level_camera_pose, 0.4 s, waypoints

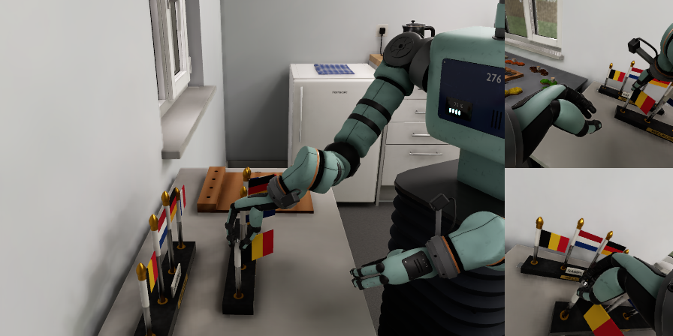R -34 448 710, -29 92 -26, -86 -14 49, 5, tips 12 28 104, 20 46 105, 5 44 105. L 179 443 609, -53 57 63, 76 0 65, 13, tips 12 -26 105, 18 -52 105, 4 -52 105. Base. Camera 589, 0 38 92, 100 1 0
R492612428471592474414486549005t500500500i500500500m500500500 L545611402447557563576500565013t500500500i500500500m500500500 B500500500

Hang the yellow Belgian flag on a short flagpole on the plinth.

R492612428471592474414486549008t500498500i500501500m500502500 L545611402447557563576500565014t500499500 B500500501
